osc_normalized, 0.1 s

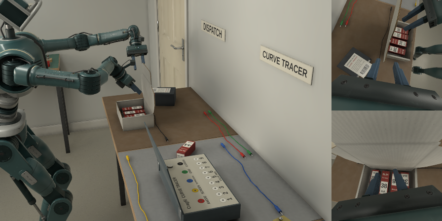R 576 -24 169, 61 19 -77, 29 -96 -1, 36. L 632 174 231, 0 -53 -85, -100 0 1, 36. Base. Camera 287 -1773 785, 22 90 -38, 97 -25 -3

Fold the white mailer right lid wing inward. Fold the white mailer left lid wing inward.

[0.003, -0.111, 0.082, -0.003, -0.001, 0.110, 0.34, 0.000, 0.000, 0.000, 0.000, 0.000, 0.000, 0.34, 0.000, 0.000, 0.000]
